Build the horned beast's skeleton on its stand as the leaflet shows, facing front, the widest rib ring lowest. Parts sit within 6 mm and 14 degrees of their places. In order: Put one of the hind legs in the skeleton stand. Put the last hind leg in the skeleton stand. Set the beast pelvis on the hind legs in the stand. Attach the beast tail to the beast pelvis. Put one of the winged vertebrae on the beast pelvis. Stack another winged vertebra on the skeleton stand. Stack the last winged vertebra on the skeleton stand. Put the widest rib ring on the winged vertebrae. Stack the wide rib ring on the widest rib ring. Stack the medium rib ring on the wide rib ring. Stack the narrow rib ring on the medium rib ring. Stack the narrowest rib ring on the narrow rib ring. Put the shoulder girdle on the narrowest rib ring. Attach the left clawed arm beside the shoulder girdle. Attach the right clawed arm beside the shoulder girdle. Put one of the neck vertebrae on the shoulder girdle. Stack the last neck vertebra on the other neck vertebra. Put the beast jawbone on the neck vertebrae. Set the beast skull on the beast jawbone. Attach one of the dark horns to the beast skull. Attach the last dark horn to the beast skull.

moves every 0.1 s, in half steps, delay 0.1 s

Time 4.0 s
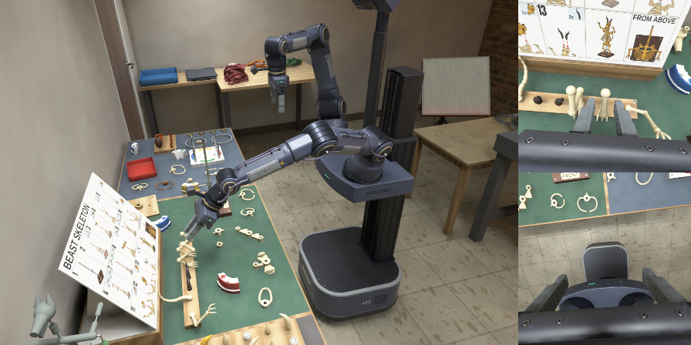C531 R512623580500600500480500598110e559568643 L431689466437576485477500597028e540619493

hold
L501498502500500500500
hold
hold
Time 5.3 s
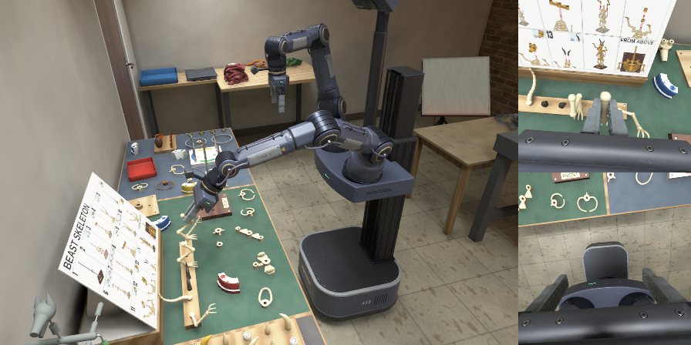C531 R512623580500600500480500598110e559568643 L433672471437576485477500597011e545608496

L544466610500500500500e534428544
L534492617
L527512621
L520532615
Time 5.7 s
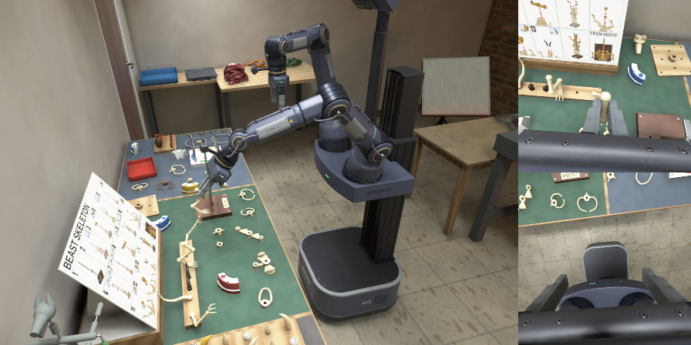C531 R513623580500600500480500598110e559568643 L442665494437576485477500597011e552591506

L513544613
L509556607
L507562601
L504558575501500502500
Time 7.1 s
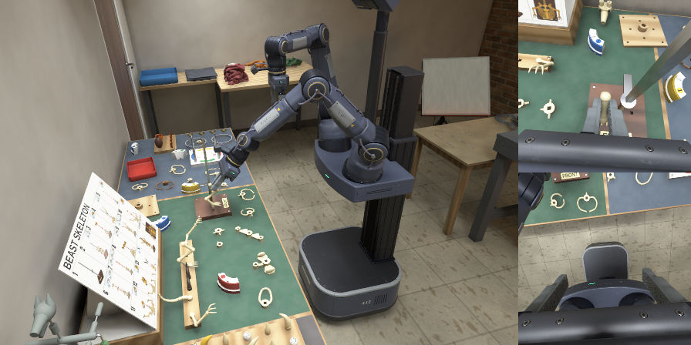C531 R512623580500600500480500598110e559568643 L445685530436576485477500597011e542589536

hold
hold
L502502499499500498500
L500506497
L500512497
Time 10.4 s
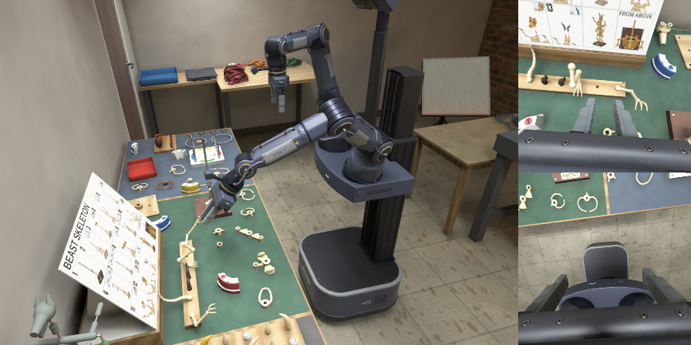C531 R512623580500600500480500598110e559568643 L445678470437576485477500597028e553601493

L482506423500500503500
L479516453
L487512480
hold
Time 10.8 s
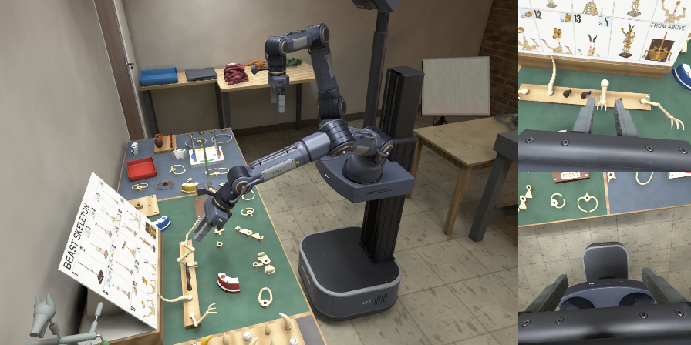C531 R512623580500600500480500598110e559568643 L441680455436576485477499597028e552614484

hold
hold
L500498503
hold
L493508500
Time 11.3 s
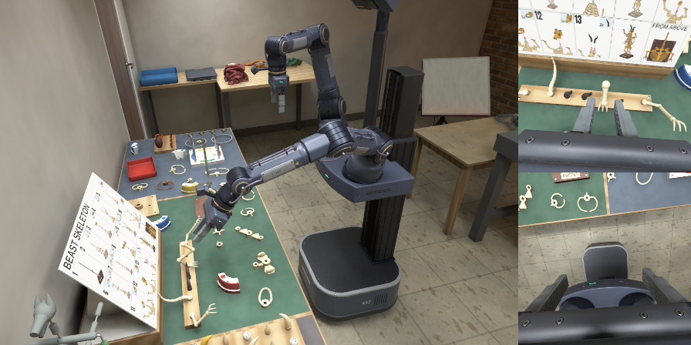C531 R513623580500600500480500598110e559568643 L441680455436576485477500597028e551615484

L476524498499500498500
L465538497
L465540494
L475530494
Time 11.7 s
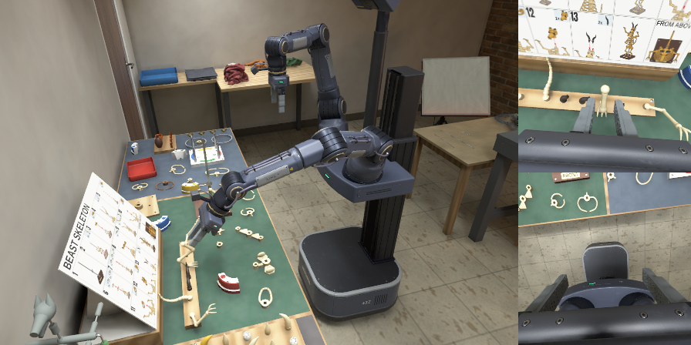C531 R512623580500600500480500598110e559568643 L436685454437576485477500597028e546621485

L487512500
L497502502500500500473
hold
hold
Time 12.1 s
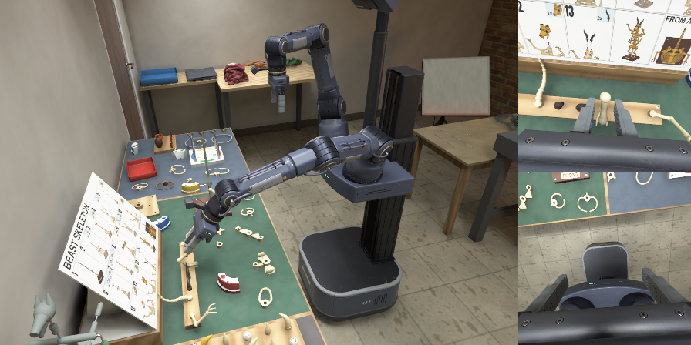C531 R512623580500600500480500598110e559568643 L432690453437576485477500597028e542628487

hold
hold
hold
L501480502
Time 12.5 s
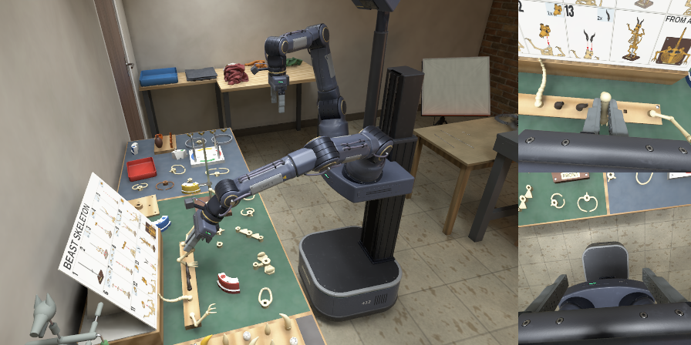C531 R512623580500600500480500598110e559568643 L432690453437576485477500597011e542628487

L501448502
L505420514
L513404530
L524420557
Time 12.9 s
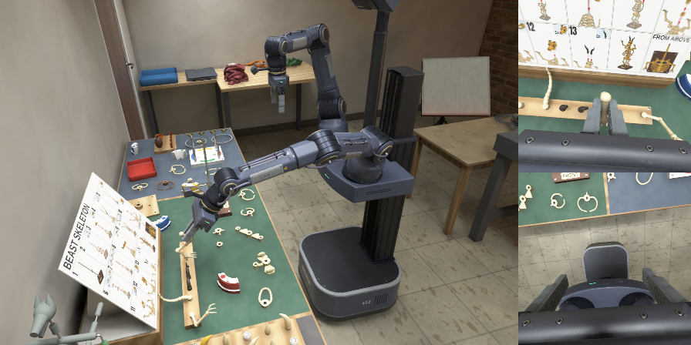C531 R512623580500600500480500598110e559568643 L432678455437576485477500597011e543623488

L536450586
L543476606
L545492612
L546500613e527434542
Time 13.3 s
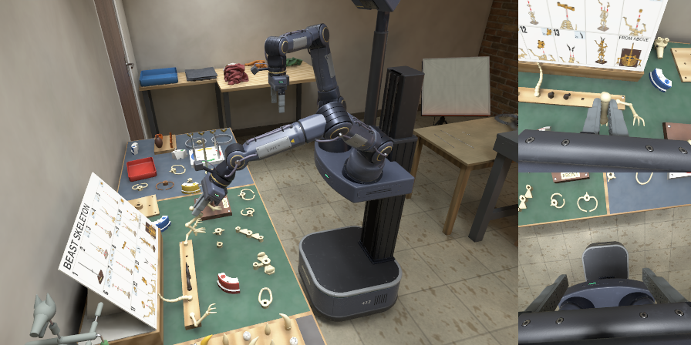C531 R513623580500600500480500598110e559568643 L440668473437576485477500597011e551603493

L546504613500500500500
L544502610
L543502613
L542504611
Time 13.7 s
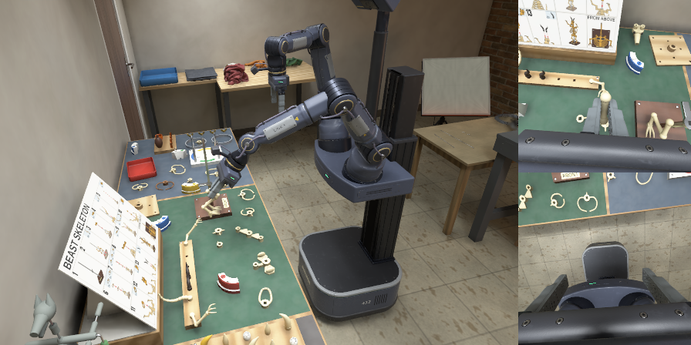C531 R512623580500600500480500598110e559568643 L450669498436576484477500597011e556589504

L540506615
L535506614
L525510615e493482570
L507516615
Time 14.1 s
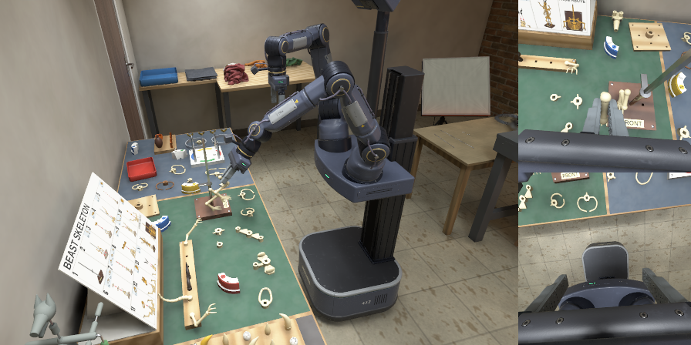C531 R512623580500600500480500598110e559568643 L458671522437576485477500597011e558580521

L488522613
L459528592
L428536560501500502500
L425540530
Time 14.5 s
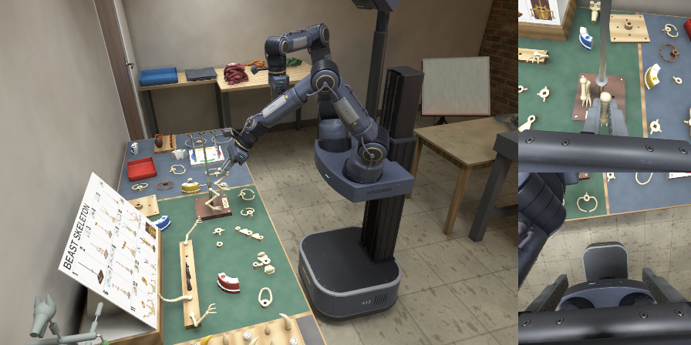C531 R512623580500600500480500598110e559568643 L452677544437576484477501597011e551582536

L447542513
L472532503
L492514499
L499500498
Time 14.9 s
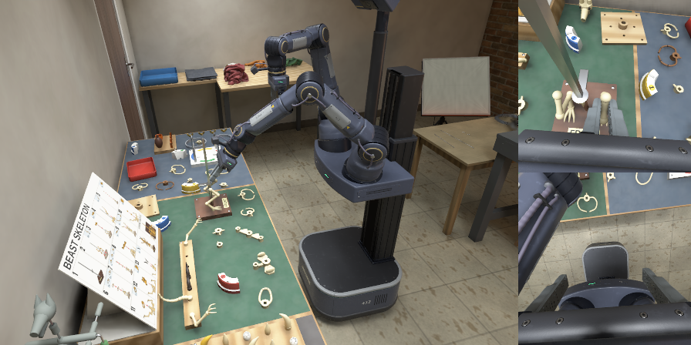C531 R512623580500600500480500598110e559568643 L441685547436576485477500597011e539592540

hold
hold
L502504499
L500508497500502500500
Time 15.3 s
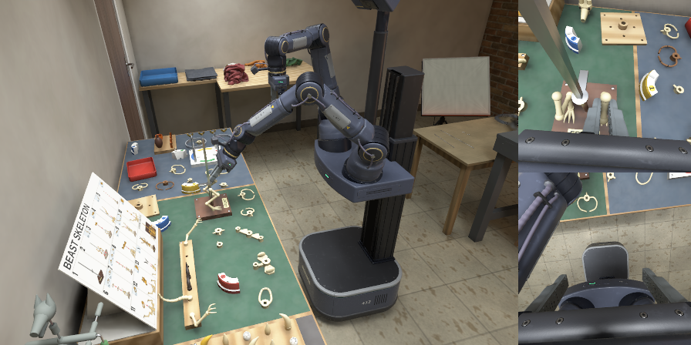C531 R512623580500600500480500598110e559568643 L441685547436576485477500597011e539592540

L500512497
L500514500
L502516503
L503516500
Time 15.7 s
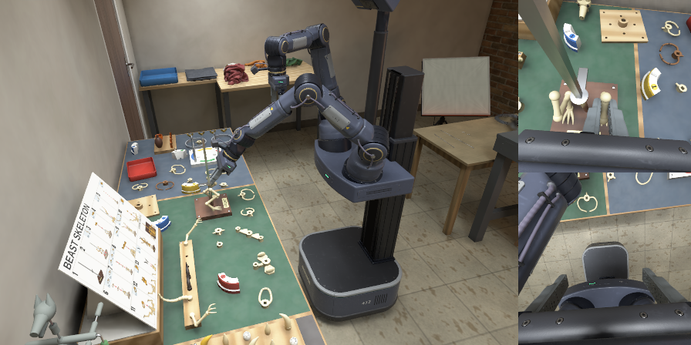C531 R512623580500600500480500598110e559568643 L441688547436576486478500597011e538594540

L503512500
hold
hold
R506498544
